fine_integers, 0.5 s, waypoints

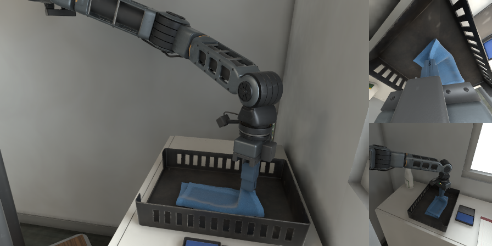R 589 -600 64, 0 -1 -100, -95 -30 0, 3. Camera 167 -933 410, 54 76 -36, 82 -57 2
58889,-60050,6424,25313,-18516,105,290

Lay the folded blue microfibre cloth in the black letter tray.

62228,-58876,3422,24691,-19412,114,0
